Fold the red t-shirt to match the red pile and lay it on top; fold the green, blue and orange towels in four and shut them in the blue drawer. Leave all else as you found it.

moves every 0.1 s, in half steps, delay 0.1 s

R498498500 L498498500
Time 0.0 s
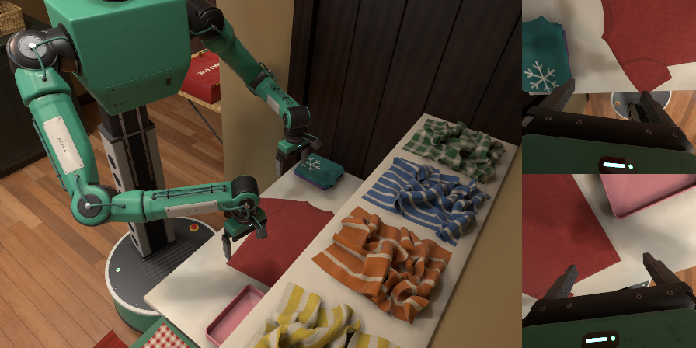C541 R492726426500600500423500436110e400674418 L532725515500600499423500436110e501683603

L510494481498498498500
L527490452496496496500
L538488433496494496500
L543488428496494496500
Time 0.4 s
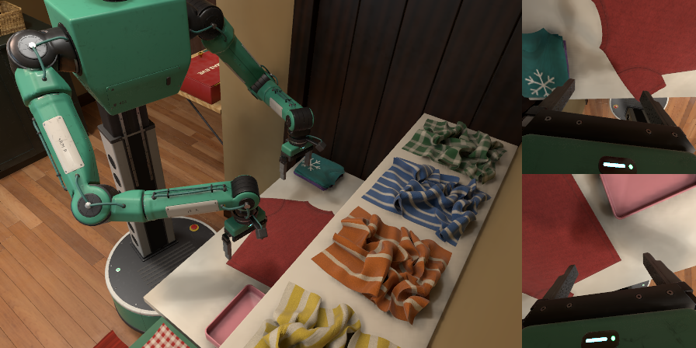C541 R492726426500600500423499436110e400674418 L537724506502600498425500434110e505686594

L543486430495494493500
L541484431495494493500
L540484433495494493500
R496498502 L541486429494494495500
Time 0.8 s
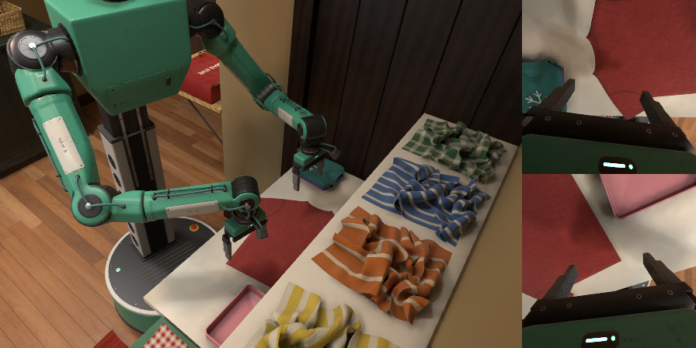C541 R492726426500600500423499436110e400674418 L547721491506600494428501430110e510687579

L543486430494494495500
L543486432495494493500
L541486431495494493500
L541486429495494493500
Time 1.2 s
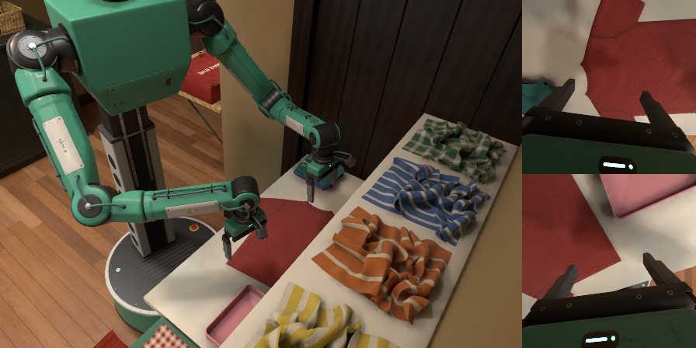C541 R492726426500600500423499436110e400674418 L557719475510599491432501427110e515686563

L541486429495494493500
L541486431495494493500
L541486431495494493500
L543484430495494493500
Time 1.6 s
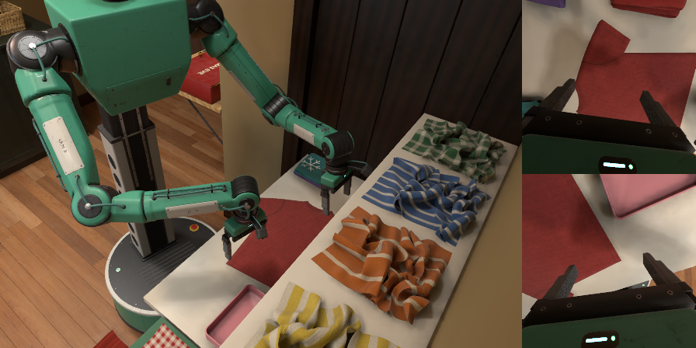C541 R492726426500600500423499436110e400674418 L566716459514598489435501424110e518683547

L543484432494494495500
L541486431494494495500
L541486431495494493500
L541486431495494493500
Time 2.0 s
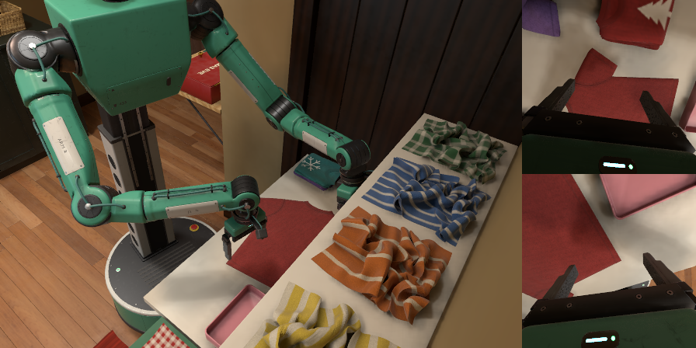C541 R492726426500600500423499436110e400674418 L576714444518597486439500421110e521676532

L529488450496496496500
L498498500500500500500
hold
hold
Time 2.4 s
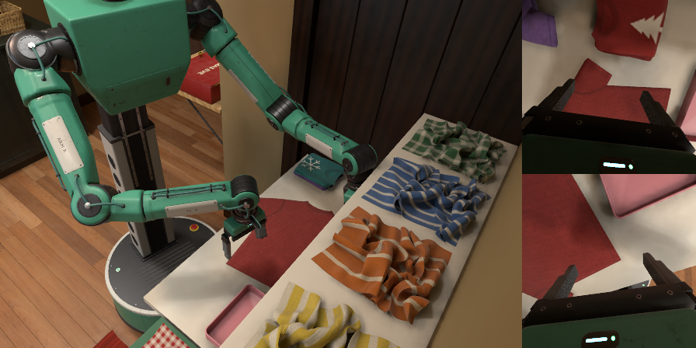C541 R492726426500600500423500436110e400674418 L578713441519597486439500421110e521674528

R498500498
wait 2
L494500503
L487500507
L483498510
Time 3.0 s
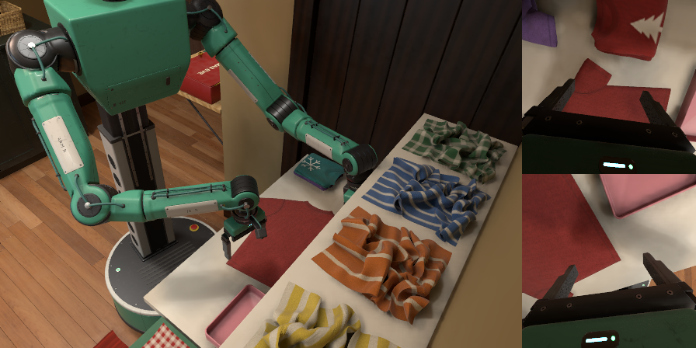C541 R492726426499600500423500436110e400674418 L578714441519597486439500421110e521675529

L485494511
hold
hold
hold
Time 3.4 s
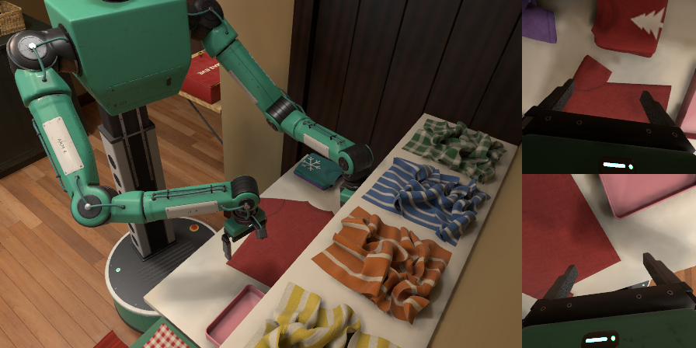C541 R492726426500600500423500436110e399674418 L576713442519597485439500421110e521676531

R498498498498500498500 L496498502498500498500
R491492491489500491500 L489496513493500491500
R481486484481500484500 L479494526488500483500
R477484484478500480500 L473492532486500481500
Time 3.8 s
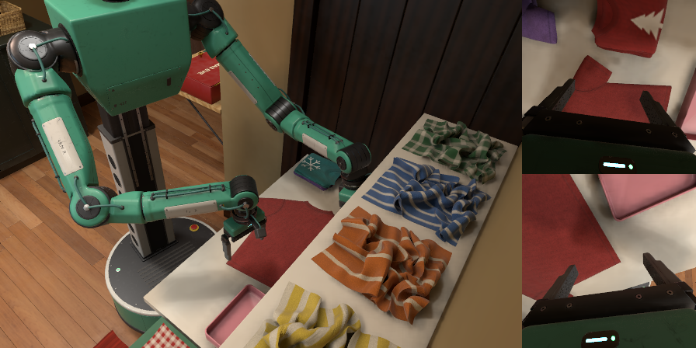C541 R491726424504600494423499436110e395675416 L575713444523596482439500420110e519680538

R475484484476500480500 L473492532486500481500
R478484480476500480500 L475494530486500479500
R480484480476500480500 L477494528486500479500
R480484480476500480500 L477494528484502480500
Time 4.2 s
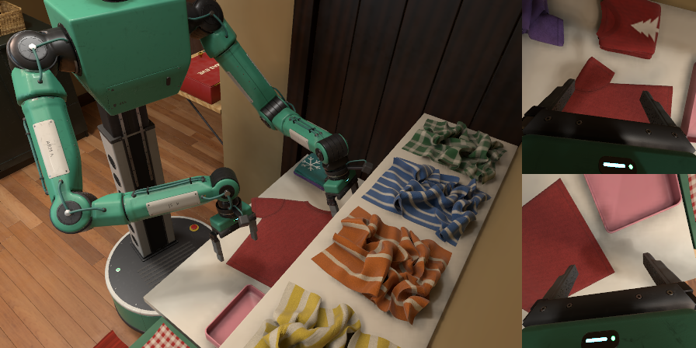C541 R486722420519595476423500436110e384677412 L569712451538588472439500420110e514687552

R478484482478500480500 L475492530484502480500
R477482484478500480500 L475492532484500478500
R478482482476502482500e463498487 L473492530486500479500
R480482482476502482500 L475492532486500481500
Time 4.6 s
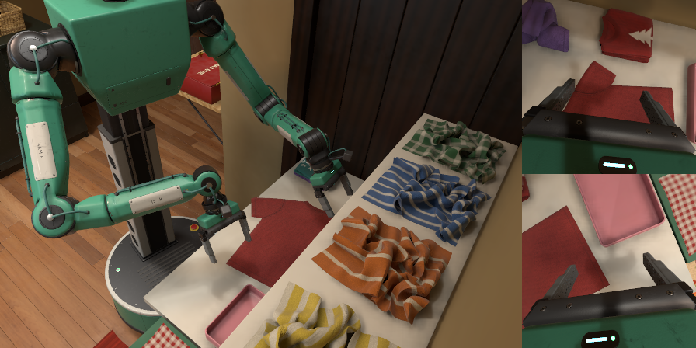C541 R482718416533586460423500436110e375677410 L564711458550577461439500421110e508691567

R480480480476500480500 L475492532484500480500
R478482482476500480500 L475492530484500480500
R478480482476500480500 L473492530486500479500
R477480484476500480500 L473492532486500479500
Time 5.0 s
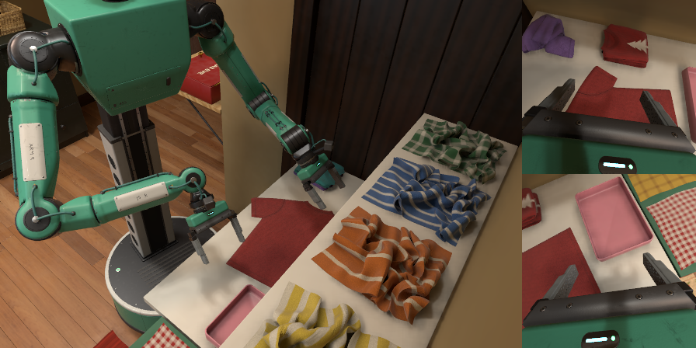C541 R478714412544571445423500437110e366678409 L559709464561564453439499421110e499694579

R477480484476500480500 L475490532484500478500
R477478484476500480500e464496497 L475490532484502478500
R477480486476500480500e466496495 L473490532484502480500
R477478484476500480500 L473490532484500480500
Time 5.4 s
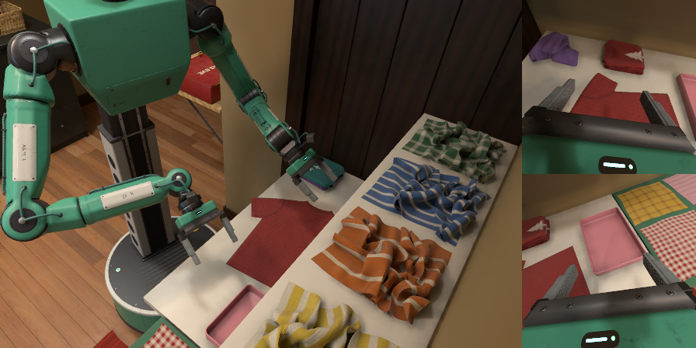C541 R473710409554552434423500437110e357678408 L553707471569547445438500422110e488695591

R475478484476500480500 L471490531486500479500
R475478484476500480500 L473490532486500479500e431506532
R477480488478500482500 L473492530484500480500e429506526
R486488495487500489500 L484494519e455504512
